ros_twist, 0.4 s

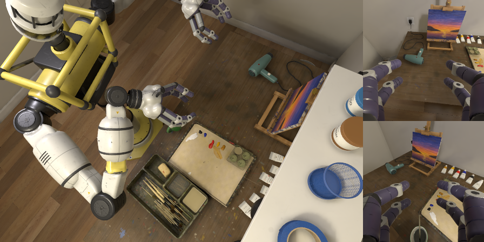R 660 -20 1106, 76 36 -55, 42 -91 0, 80, tips 29 -53 235, 29 52 235, -29 53 235, -29 -53 235. L 658 460 1124, 78 -11 -61, -14 -99 0, 130, tips 29 78 235, 29 -78 235, -29 -78 235, -29 77 234. Camera 891 -404 2075, -22 29 -93, 93 36 -11

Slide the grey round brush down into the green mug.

finished: true
